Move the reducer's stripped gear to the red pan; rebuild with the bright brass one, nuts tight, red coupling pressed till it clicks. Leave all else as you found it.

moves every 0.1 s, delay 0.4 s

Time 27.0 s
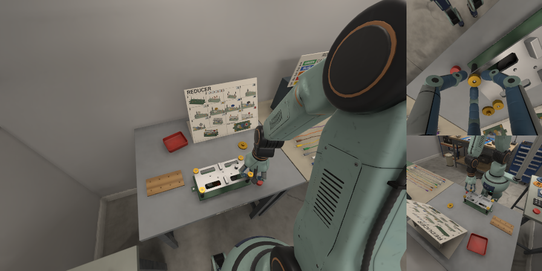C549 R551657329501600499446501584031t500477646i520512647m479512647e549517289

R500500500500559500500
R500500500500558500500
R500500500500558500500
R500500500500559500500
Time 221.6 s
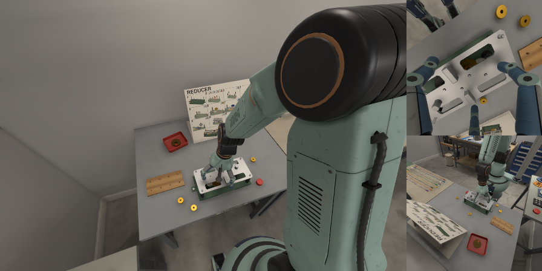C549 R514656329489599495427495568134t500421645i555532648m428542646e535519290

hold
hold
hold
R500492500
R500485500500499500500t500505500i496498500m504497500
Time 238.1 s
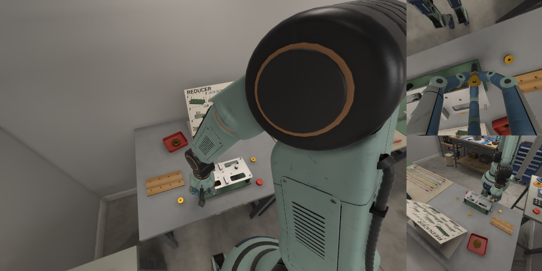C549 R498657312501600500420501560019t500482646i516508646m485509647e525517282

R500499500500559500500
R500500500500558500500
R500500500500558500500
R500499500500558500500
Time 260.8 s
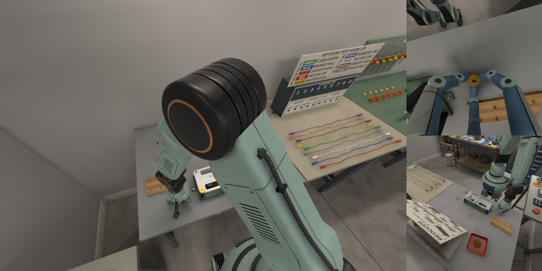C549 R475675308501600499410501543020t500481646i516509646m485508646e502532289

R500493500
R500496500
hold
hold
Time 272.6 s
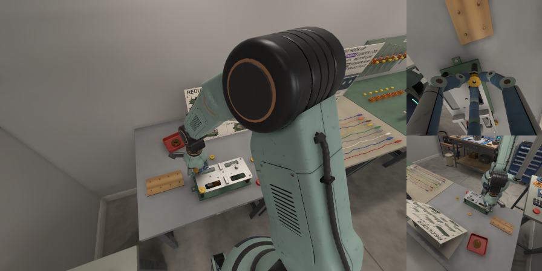C549 R491657334501600498559501580019t500483646i515509647m484509646e521524293

R500499500500558500500t500503499i495498498m504498498
R501500500500550499500t500499500i501500500m499501500
R500500500500509499500t500497500i503501500m498502500
R500500500500465500500t500497500i504502500m497502500
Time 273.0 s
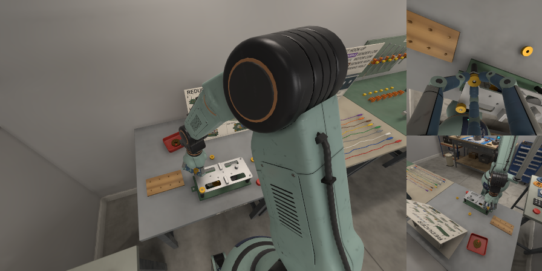C549 R491657334500600499600500504019t500483646i515509646m484509646e521524292

R500500500500445501500
R500500500500441500500t500499500
R500500500500442500500t500499500i502501500
R500500500499441500500t500499500
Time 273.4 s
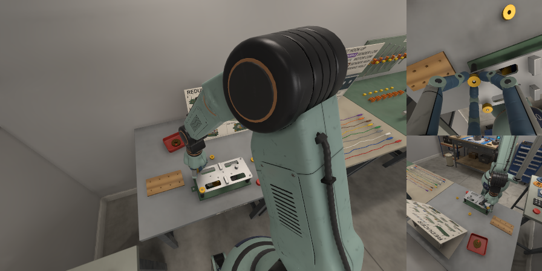C549 R491657334501600499586499450023t500480646i516510647m482510647e521524292

R501500500499442500500t500498500i501500500
R500500500500442500500
R500500500500442501500
R500500500500441501500
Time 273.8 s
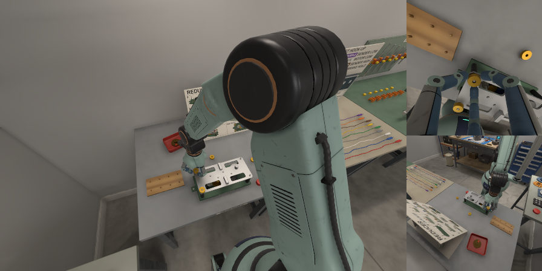C549 R491657334500600499594500533029t500478646i519512647m480511647e521524292

R500500500500441500500
R500500500500442500500
R500500500500442500500
R500500500500441500500
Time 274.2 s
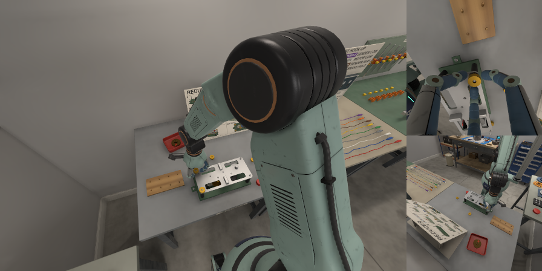C549 R491657334500600499534501594031t500477646i520512647m480511647e521524292

R500500500500441500500
R500500500499442500500
R500500500499442500500
R500500500500442500500
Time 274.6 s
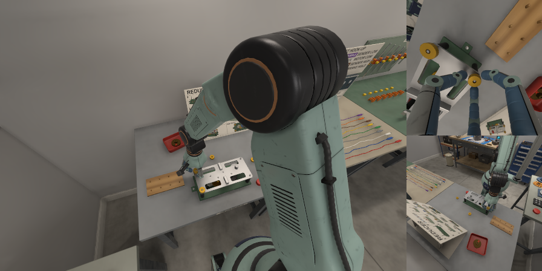C549 R492657334500600499448501585031t500476646i520512647m480511647e521524292

R500500500500442500500
R500500500500441500500
R500500500500442501500
R500500500500441501500
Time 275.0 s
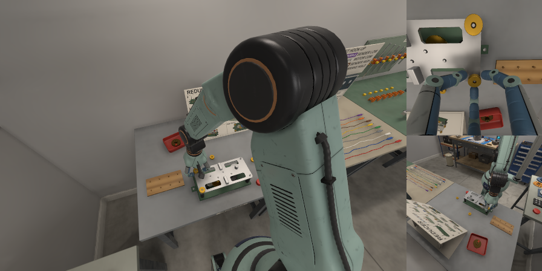C549 R491657334500600499401501512031t500476646i520512647m480511647e521524293

R500500500500441500500
R500500500500442500500t500504500i495497500m504498500
R500500500500442500500
R500500500500445500500t500504500m504497500
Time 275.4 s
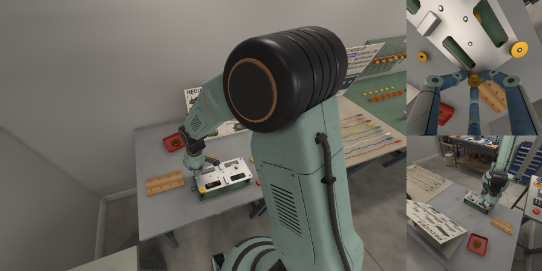C549 R491657334500600499428500431031t500476646i520512647m480511647e521524292

R500500500500465500500t500504500i495497500m501500500
R500500500t500505500i499499499
Rt500504498i494496497m507497497
Rt500508495i489492493m513493493
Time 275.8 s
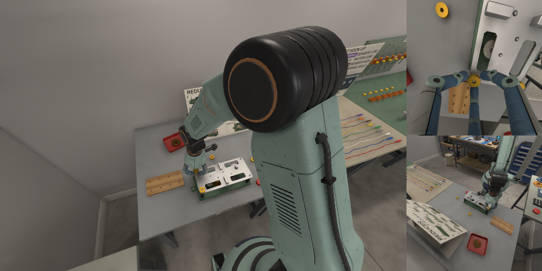C549 R492657334500600499508499400025t500479646i517510647m482510647e521524292

R500500500500504500500i488491493m513492493
R500500500500525500500i489492494m511493494
R500500500500547500500t500508497m510493495
R500499500500556500500m511492495
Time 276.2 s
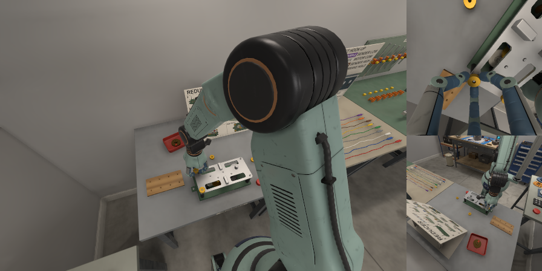C549 R491657334501600499538499408022t500482647i515510647m483510647e521524292

R500499500500558500500t500510496i487492493m512491494
R500500501500559500500t500511495i485491492m514490492
R501500501500558499500t500512494i485490491
R501499500500558499500m514489491
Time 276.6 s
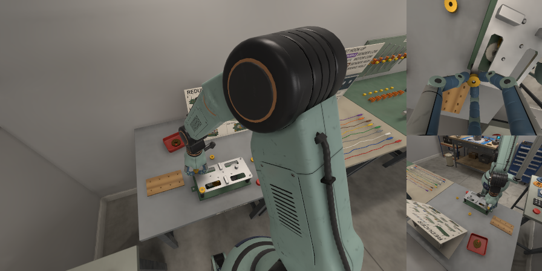C549 R491657334500600499502499400020t500481646i515509646m485509646e521524293

R501500500500559500500
R501500500500559500500
R501499500500558499500
R501499500500559499500
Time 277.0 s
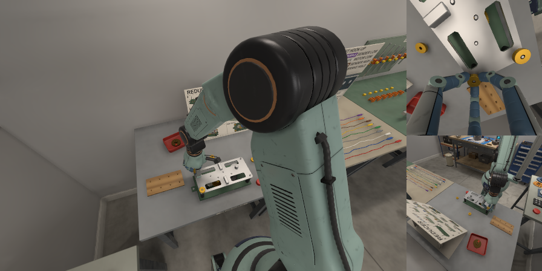C549 R491657334500600499424500435019t500482646i515509646m485510646e521524293

R501500500500559500500
R501500499500558500500
R501499499500559500500i484491491m512488492
R501499499500559500500
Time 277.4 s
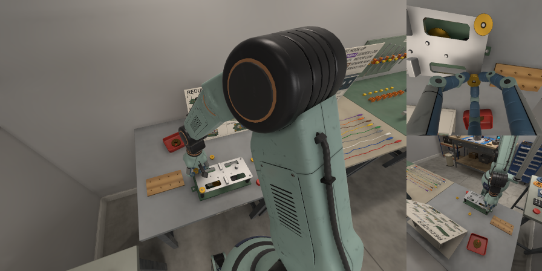C549 R491657334501600499402501519019t500482646i515509646m486510646e521524292

R501499499500559499500
R501499499500559499500
R501500499500559500500
R501499499500558500500
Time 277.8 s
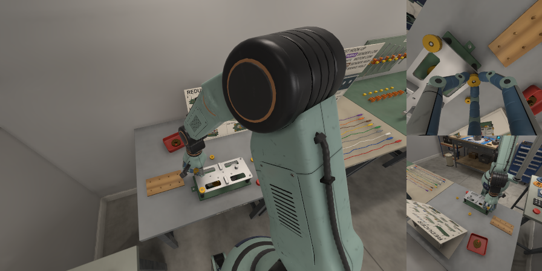C549 R491657334500600499453501588019t500482646i515509646m486509646e521524292

R500499499500558500500
R500500499500558500500
R500499499500559500500
R500499499500559500500
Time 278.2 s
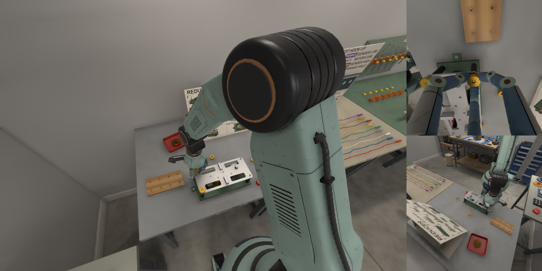C549 R491657334501600499540500592019t500482646i515509646m485509646e521524293

R500499499500558500500t500509496i489492494m509491494
R499499499500559499500t500503499i496497498m503497498
R499500500500551499500t500499500i501501500m499501500
R499500500500509500500t500497500i502502500m497502500
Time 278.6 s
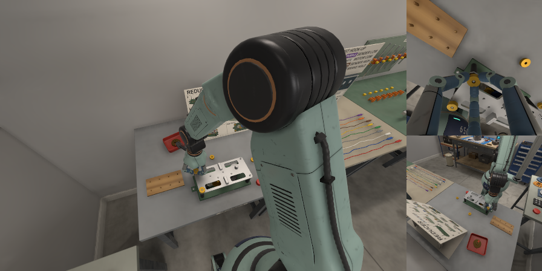C549 R491657334500600499597500526019t500482646i514509646m485509646e521524293

R500500500500465501500t500497500i502502500
R500500500500445500500
R500500500500442500500t500500499
R500500500500441500500t500499500i502501500m498501500
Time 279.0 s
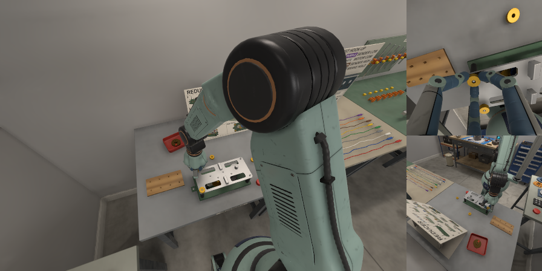C549 R491657334501600499584499445021t500481646i516509646m485510646e521524293

R500500500500442500500
R500500500500441500500t500499501i502501500
R500500500499442501500m499500501
R500500500499441500500i501500500
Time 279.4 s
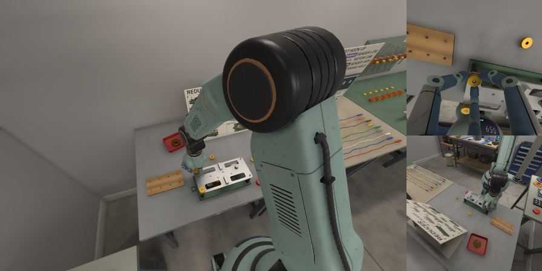C549 R491657334500600499599500511026t500478646i518511646m482511646e521524293

R500500500500441500500m499500500
R500500500500442501500
R500500500500441500500
R500500500500441500500
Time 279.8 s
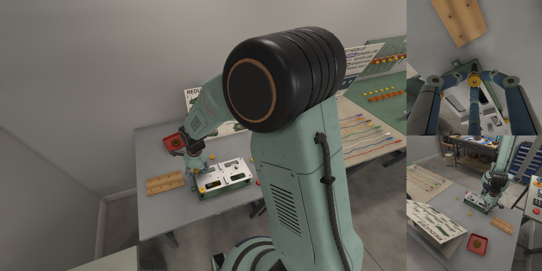C549 R491657334500600499554501584030t500477646i519512647m481512646e521524293

R500500500499441500500
R500500500500441500500t500499500
R500500500500441500500
R500500500500441500500
